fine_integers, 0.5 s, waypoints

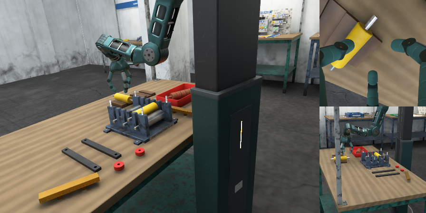R 458 74 101, -1 0 -100, -33 95 1, 65, tips 0 -41 153, 35 20 153, -35 20 153. Base. Camera -544 595 411, 75 -56 -36, -62 -78 -9
45756,7410,10084,5174,-30932,-90,6468,0,-4079,15275,3530,2038,15275,-3496,2019,15266,0,0,0

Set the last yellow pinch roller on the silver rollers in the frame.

50750,6278,7081,1994,-31368,-19,6453,0,-4094,15276,3507,2062,15280,-3540,2052,15234,2,0,2
